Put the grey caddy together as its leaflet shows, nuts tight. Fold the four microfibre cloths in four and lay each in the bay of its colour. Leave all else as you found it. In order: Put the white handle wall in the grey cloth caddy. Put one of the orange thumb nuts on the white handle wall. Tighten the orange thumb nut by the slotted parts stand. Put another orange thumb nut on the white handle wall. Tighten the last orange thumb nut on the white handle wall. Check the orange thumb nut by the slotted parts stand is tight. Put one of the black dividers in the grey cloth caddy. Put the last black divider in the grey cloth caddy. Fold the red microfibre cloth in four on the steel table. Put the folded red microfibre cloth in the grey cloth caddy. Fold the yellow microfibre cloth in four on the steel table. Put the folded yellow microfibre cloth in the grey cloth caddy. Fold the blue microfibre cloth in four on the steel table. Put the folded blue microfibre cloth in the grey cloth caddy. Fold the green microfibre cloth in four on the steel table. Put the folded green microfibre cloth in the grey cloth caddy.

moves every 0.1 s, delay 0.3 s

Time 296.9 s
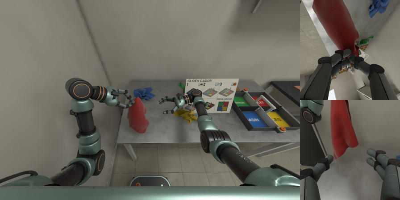C549 R522639354405527482481500598074t500454645i512545647m488545647e570612285 L474600334562570537492459591000t500506645i512494648m488494646e436625268 E500549

hold
hold
hold
hold
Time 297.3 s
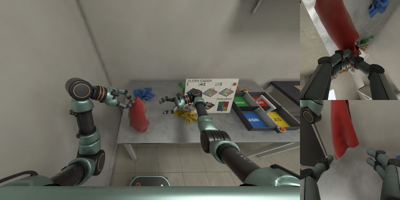C549 R522639354405527482481500598074t500454645i512545647m488545647e570612285 L474600334562570537492459591000t500506645i512494648m488494646e436625268 E500549

hold
hold
hold
hold
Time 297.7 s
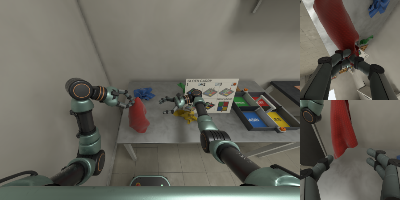C549 R522639354405527482481500598074t500454645i512545647m488545647e570612285 L474600334562570537492459591000t500506645i512494648m488494646e436625268 E500549

hold
hold
hold
hold
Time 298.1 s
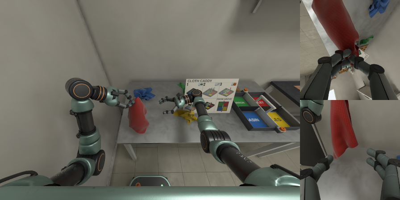C549 R522639354405527482481500598074t500454645i512545647m488545647e570612285 L474600334562570537492459591000t500506645i512494648m488494646e436625268 E500549

hold
hold
hold
hold
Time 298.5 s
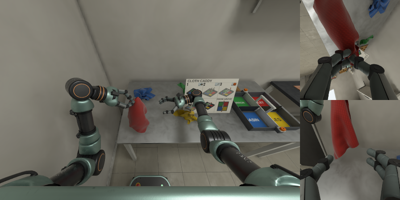C549 R522639354405527482481500598074t500454645i512545647m488545647e570612285 L474600334562570537492459591000t500506645i512494648m488494646e436625268 E500549

hold
hold
hold
hold
